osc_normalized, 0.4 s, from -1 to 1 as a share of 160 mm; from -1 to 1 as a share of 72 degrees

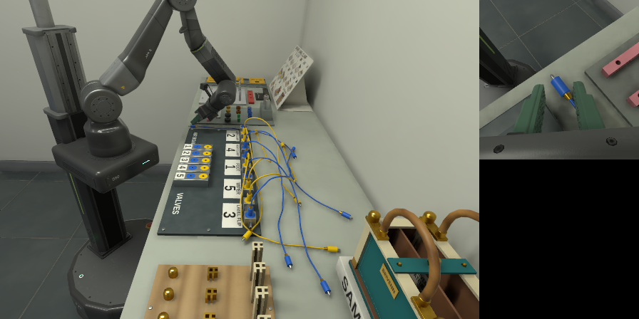R 138 377 38, -71 -5 -71, -6 100 0, 29. Camera 946 -493 570, -46 71 -53, 82 57 4

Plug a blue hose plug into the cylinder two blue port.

[-0.091, -0.002, -0.136, -0.001, 0.000, 0.004, 0.46]
